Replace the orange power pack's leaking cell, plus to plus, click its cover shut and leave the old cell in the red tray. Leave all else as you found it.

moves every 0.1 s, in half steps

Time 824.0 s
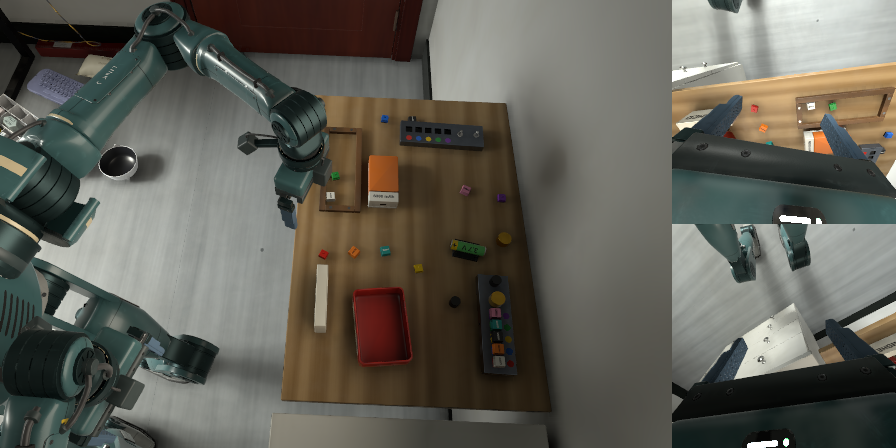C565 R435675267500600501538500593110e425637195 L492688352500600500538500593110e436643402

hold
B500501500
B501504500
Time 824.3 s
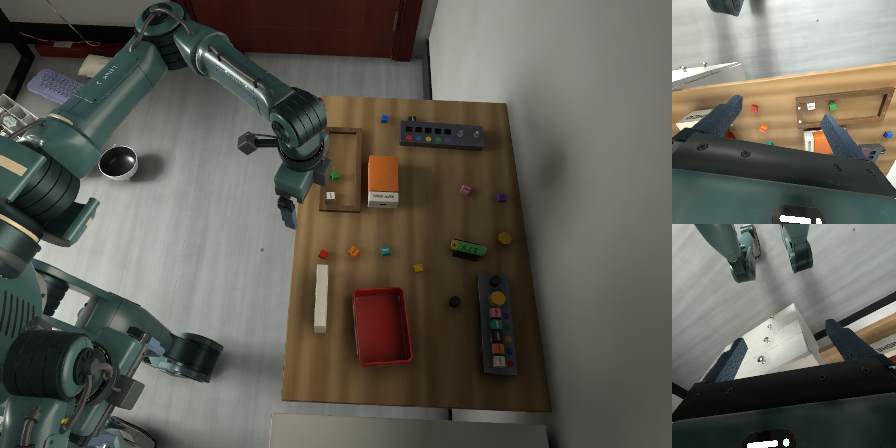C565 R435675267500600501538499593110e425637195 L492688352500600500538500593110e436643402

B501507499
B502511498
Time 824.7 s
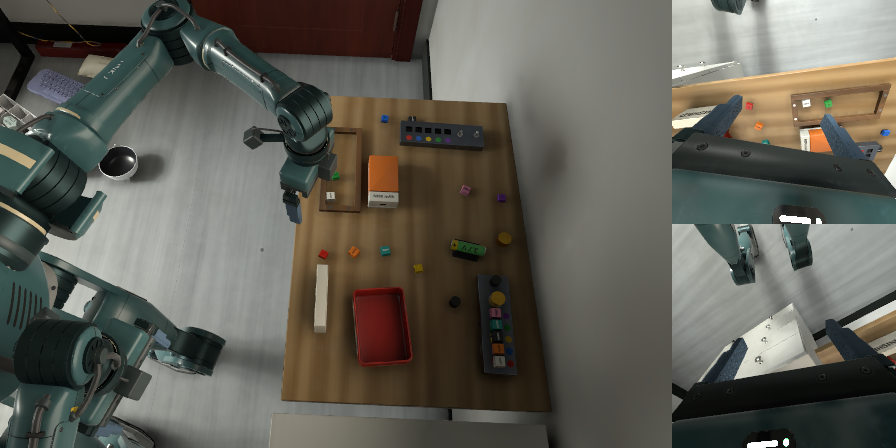C565 R437675270500600501538499592110e427637199 L494688355500600500538500592110e439643405

B503522497
B504525496
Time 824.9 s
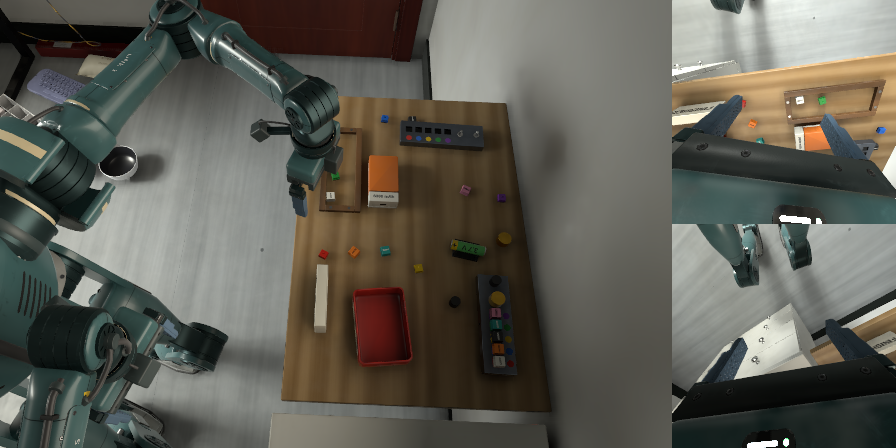C565 R440675274500600501539499592110e429637203 L497688358500600500539500592110e442643409

B505527496
B505530496
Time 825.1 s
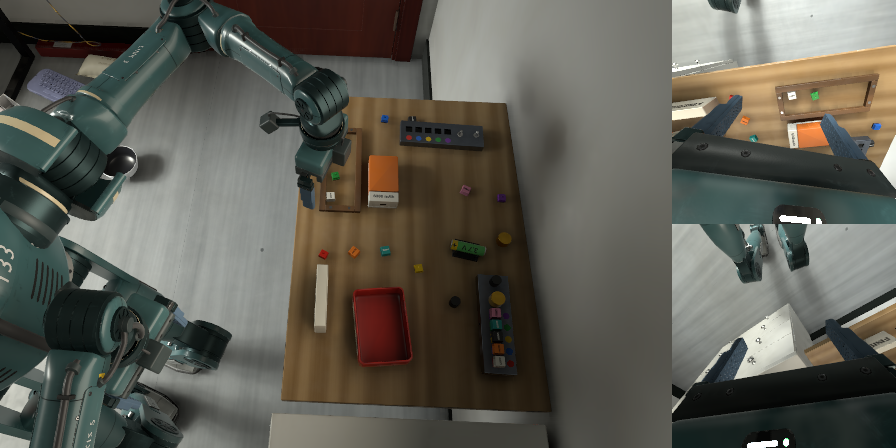C565 R442675279500600501539499592110e432637207 L500688362500600500539500592110e446643413

B505532496
B505535495
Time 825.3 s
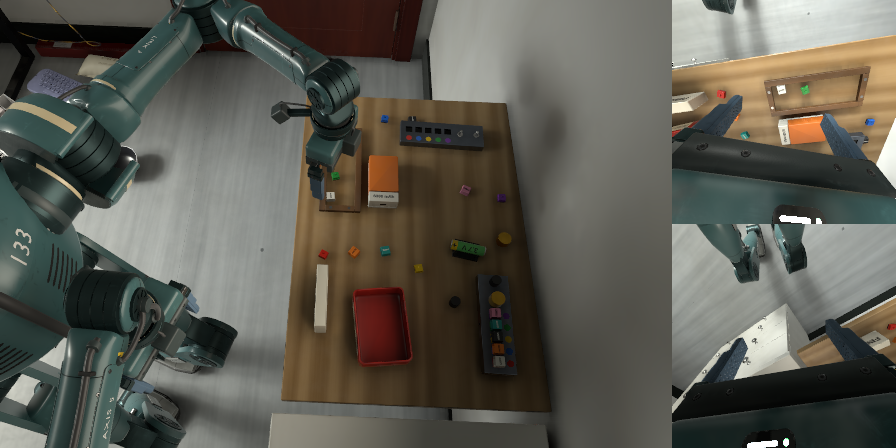C565 R446675284500600501540499592110e435637212 L504688367500600500540500592110e450643418

B506536495
B506538495
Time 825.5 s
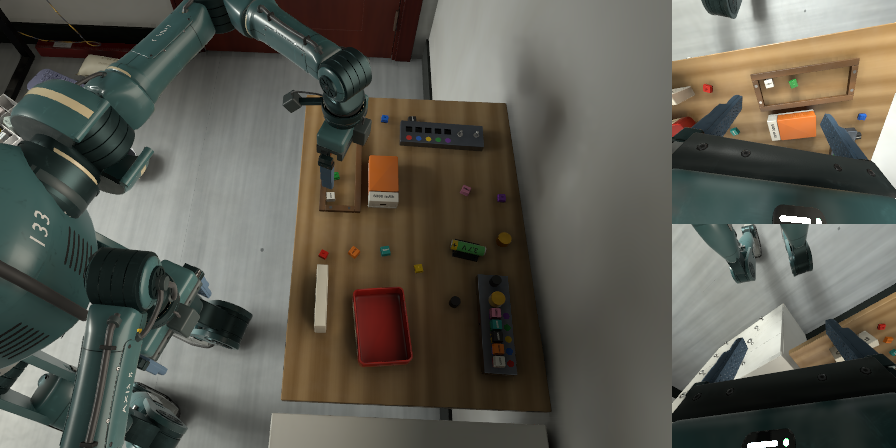C565 R450675290500600501540499591110e438637219 L509688373500600500540500591110e455643424

B507539495
B507540494
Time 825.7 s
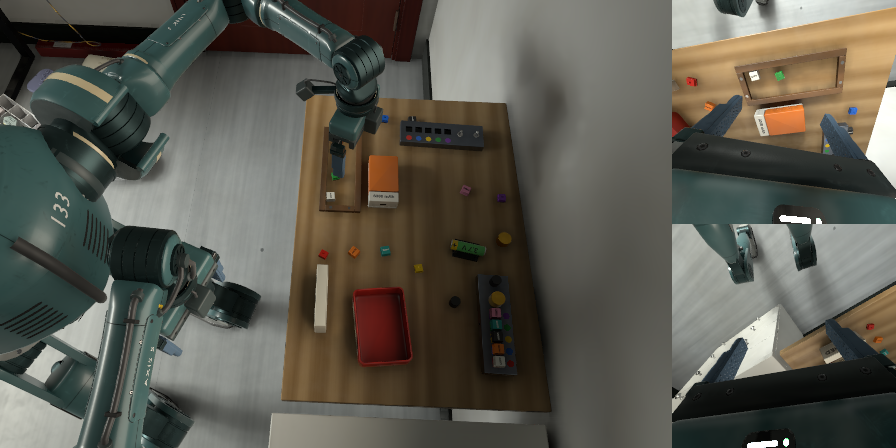C565 R454675296500600501541499591110e442637225 L514688379500600500541500591110e460643431

B507540494
B506540494
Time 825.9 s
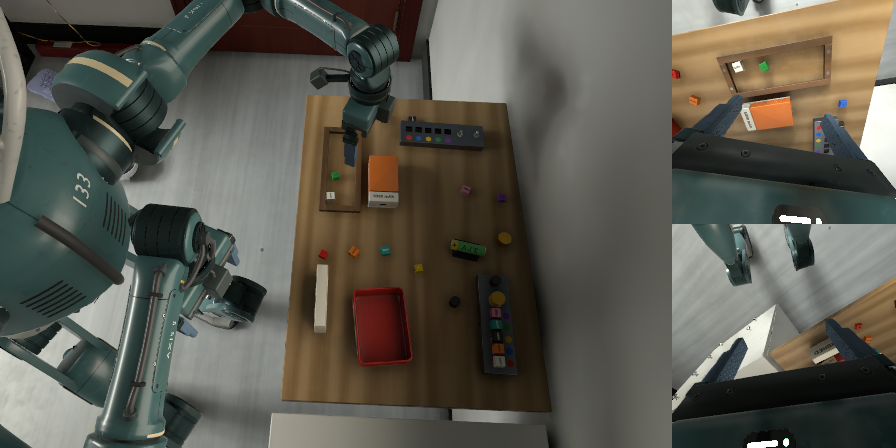C565 R458675301500600501542500591110e446637232 L518688383500600500542500591110e466643437

B506540495
B506539495
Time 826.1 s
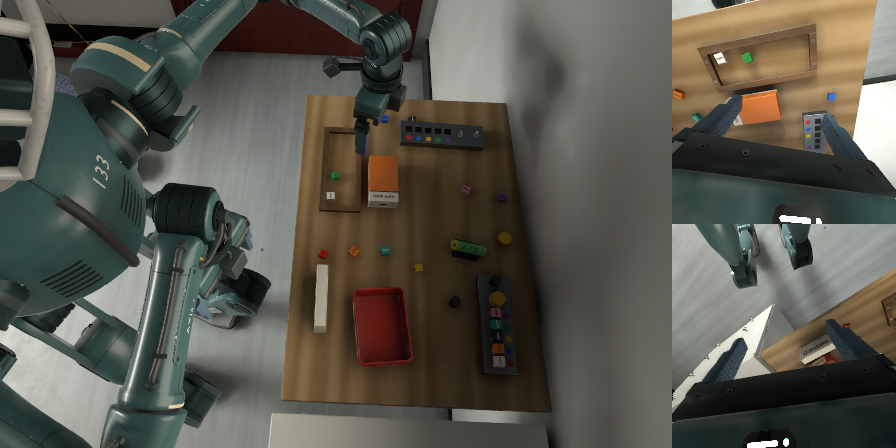C565 R464675310500600501543499590110e450637238 L525688391500600500543500590110e472643444

B506538495
B506536495
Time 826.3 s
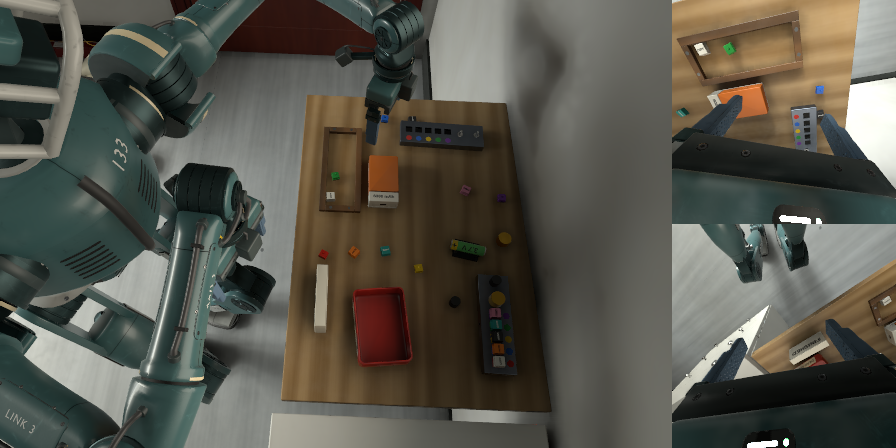C565 R467675314500600501543500590110e454637245 L529688396500600500543500590110e477643450

B506535495
B505533495
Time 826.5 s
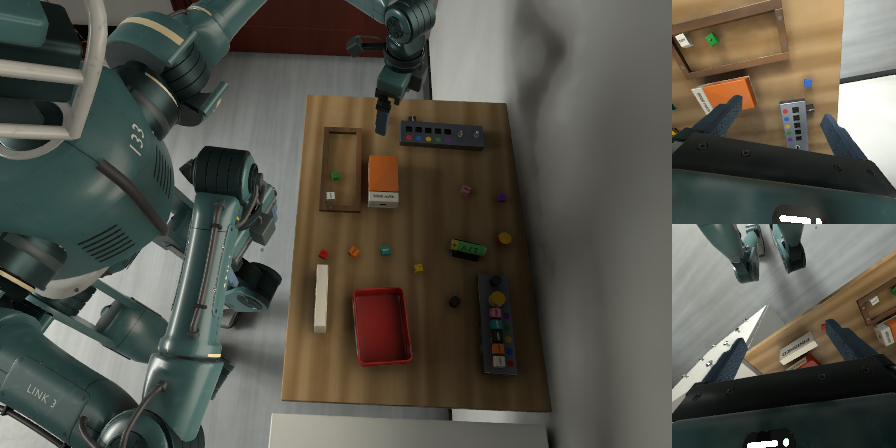C565 R472675321500600501544500590110e458637251 L535688402500600500544500590110e482643456

B505531496
B504528496
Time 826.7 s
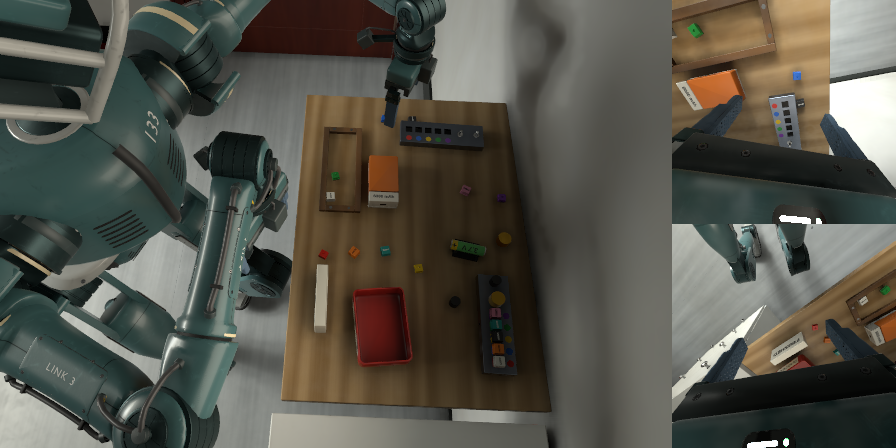C565 R476675327500600501545500590110e461637256 L539688407500600500545500590110e487643461

B504525497
B504522497
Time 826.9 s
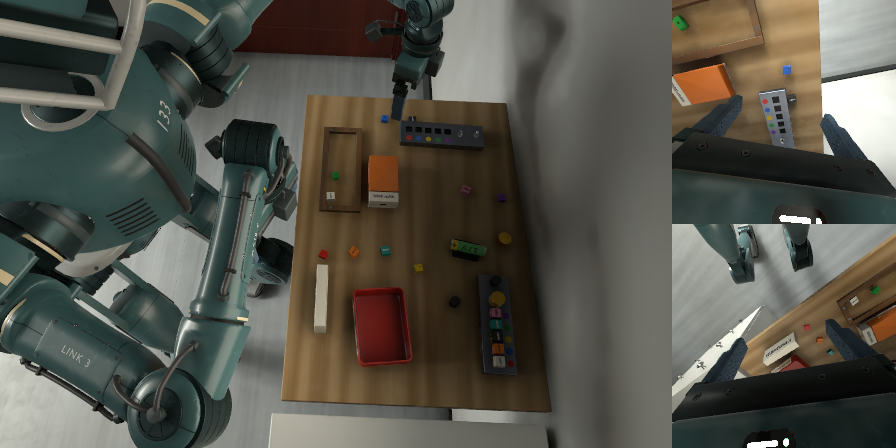C565 R479675331500600501545500589110e464637260 L542688411500600500545500589110e491643465

B503519498
B502515498
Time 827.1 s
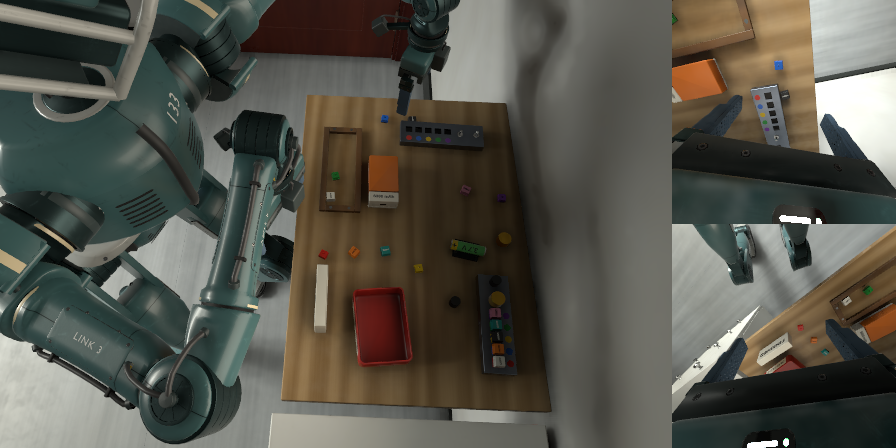C565 R482675334500600501545500589110e466637263 L545688414500600500545500589110e494643468

B502512498
B502508498
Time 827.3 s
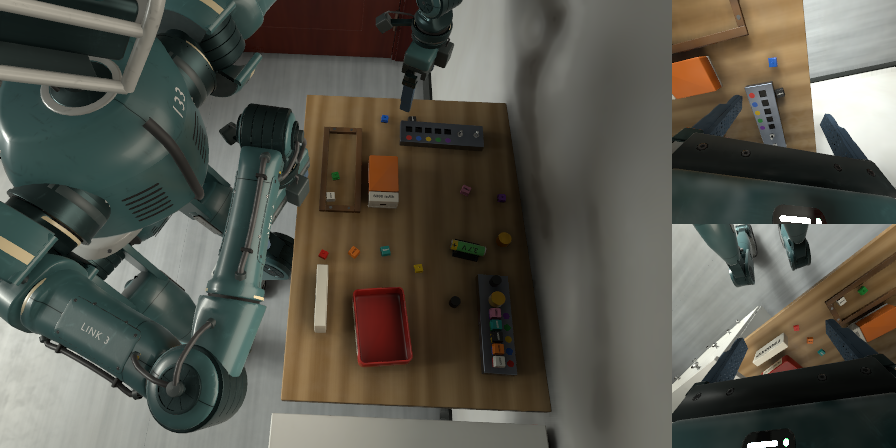C565 R483675336500600501546500589110e467637265 L547688415500600500546500589110e495643470

B501504499
hold
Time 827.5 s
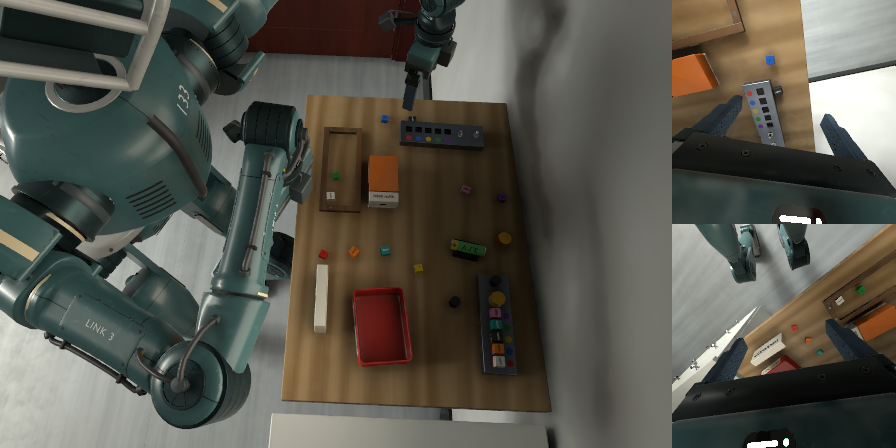C565 R484675337500600501546500589110e468637266 L548688416500600500546500589110e496643470

hold
hold
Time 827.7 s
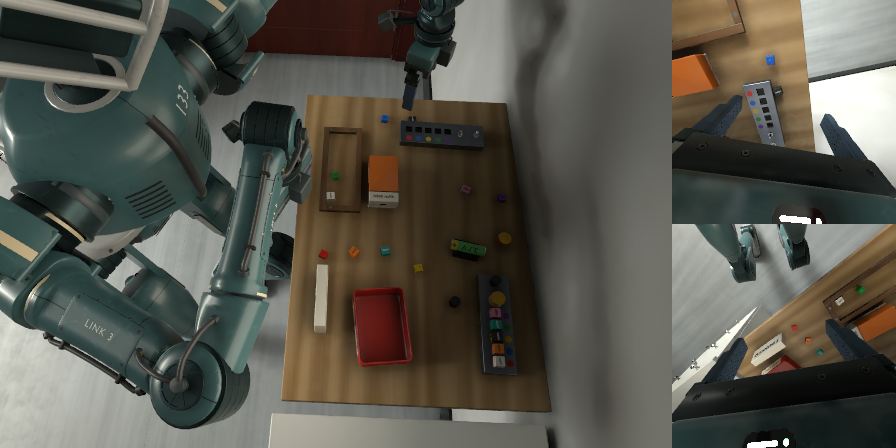C565 R484675336500600501546499589110e468637266 L547688416500600500546500589110e496643470

hold
R508504503503506502460e498496499 L495502492501490503460
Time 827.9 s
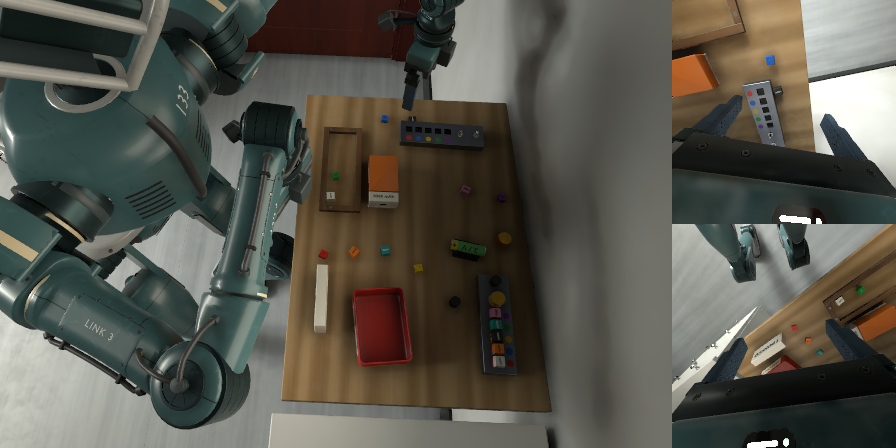C565 R484675336500600501546500589110e468637266 L547688416500600500546500589110e496643470

R517508506504512505500e498490499 L492504483500476507500
R530514512508520510500e501492503 L487508468500458512500
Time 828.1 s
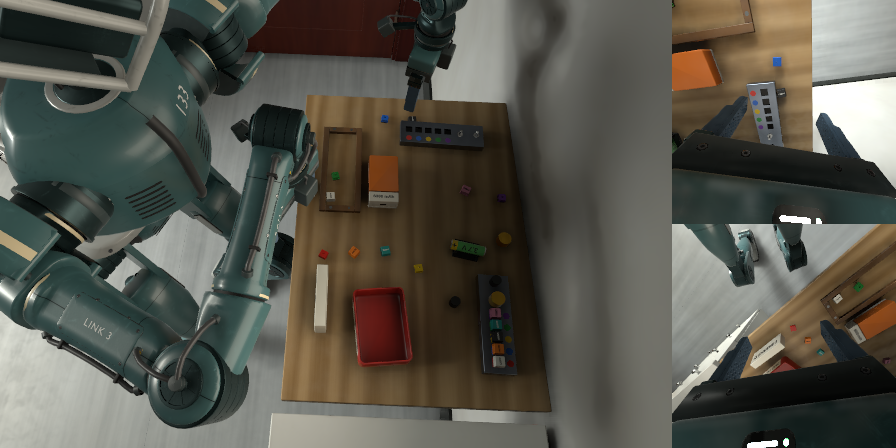C565 R486676337498600503551499586092e467636266 L546688413497600500535501594092e497643470

R541520517511528512500e506508509 L482510458499442516500
R553524522515536517500e510526511 L479510451500432519500
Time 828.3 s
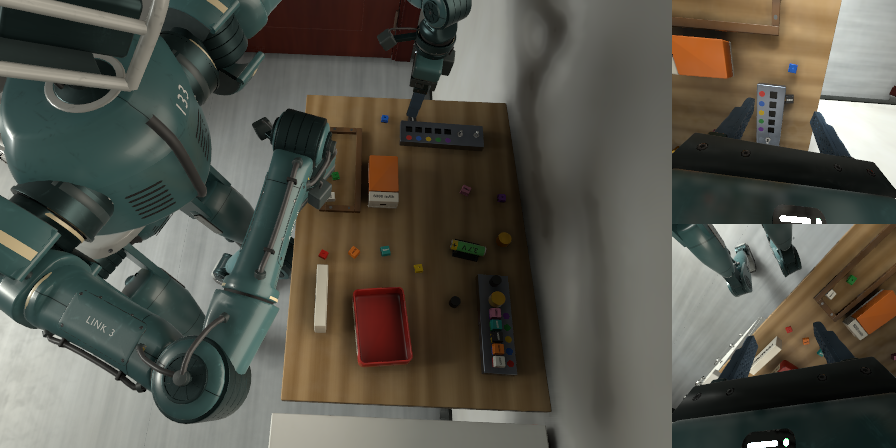C565 R489678339494600507558498582079e468636267 L545689410492600499519502598079e500642468

R561528527519540519500e513532517 L478510448499430521500
R565530527519544519500 L477512447499428521500
